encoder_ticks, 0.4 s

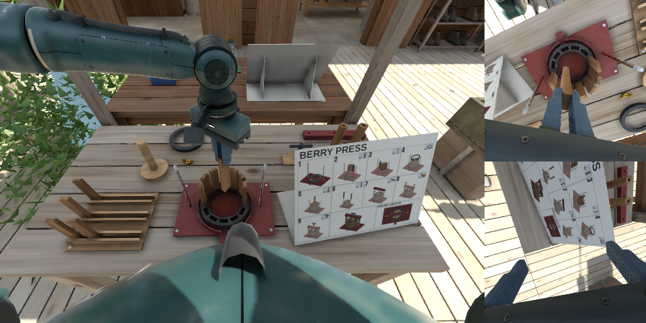R joints 132 103 -103 121 -89 100 -75, 337 -459 393, 35 1 -94, 93 7 35, 110. L joints 107 22 -106 103 104 -78 43, 415 43 295, 0 1 -100, 57 82 1, 11. Torso joints 464. Base. Head 0 49. Camera 108 0 629, 66 0 -75, 0 -100 0
3549,3225,881,3429,1030,3180,1190,110,3268,2294,847,3223,3226,1157,2538,11,464,0,0,2048,2048,2601

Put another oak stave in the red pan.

3549,3224,882,3428,1031,3181,1190,110,3225,2195,806,3154,3203,1215,2628,0,463,0,0,2048,2048,2600
